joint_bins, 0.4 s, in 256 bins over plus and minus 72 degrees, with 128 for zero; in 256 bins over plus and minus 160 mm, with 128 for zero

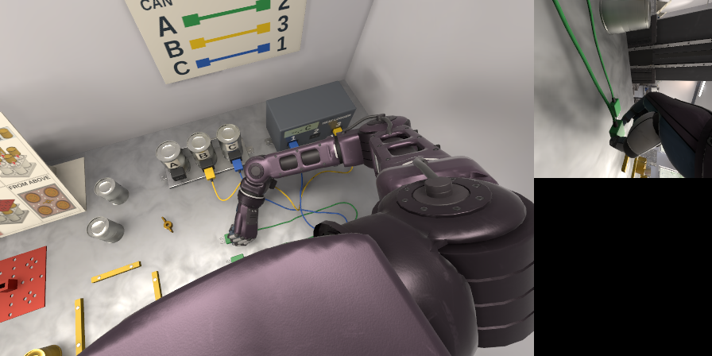R joints 41 40 -89 101 104 -56 -147, 260 -6 40, 9 66 -75, -99 13 0, 9, tips 13 24 104, 13 55 105, 5 36 56, -8 34 50, -18 33 45. Torso joints 827. Base. Head -26 65. Camera 105 -29 676, 38 -18 -91, -43 -90 0

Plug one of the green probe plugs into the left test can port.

128 128 128 129 128 128 129 0 127 127 129 128 128 128 128 129 126 128 129 125 128 129 126 128 128 128 128 128 128
